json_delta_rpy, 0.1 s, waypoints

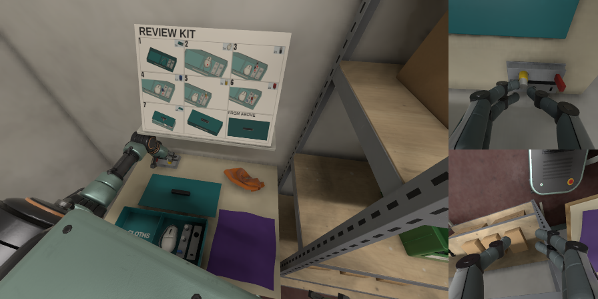R 221 -259 879, 18 -5 -98, 4 100 -4, 39, tips 0 -29 146, 12 27 147, -12 27 147. L 523 508 878, 37 7 -93, -21 98 -1, 11, tips 0 15 145, 12 -14 147, -12 -13 146. Base. Head 22 50. Camera 124 30 1596, 60 24 -77, 37 -93 0

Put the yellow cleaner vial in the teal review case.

{"right": {"position": {"x": -0.3, "y": -0.1, "z": 0.0}, "rotation": {"roll": 0.2, "pitch": 0.3, "yaw": -0.5}, "thumb": {"thumb_x": 0.0, "thumb_y": 0.2, "thumb_z": 0.2}, "index": {"index_x": 0.0, "index_y": 1.2, "index_z": -0.1}, "middle": {"middle_x": 0.0, "middle_y": 1.2, "middle_z": -0.1}}, "left": {"position": {"x": 3.5, "y": 2.6, "z": -1.5}, "rotation": {"roll": 0.2, "pitch": 0.1, "yaw": 0.1}, "thumb": {"thumb_x": 0.0, "thumb_y": -0.2, "thumb_z": 0.0}, "index": {"index_x": 0.0, "index_y": 0.1, "index_z": 0.0}, "middle": {"middle_x": 0.0, "middle_y": 0.5, "middle_z": -0.2}}, "base": {"forward": -0.2, "left": 0.3, "turn_left": 0.0}, "head": {"pan": -0.1, "tilt": -0.2}}
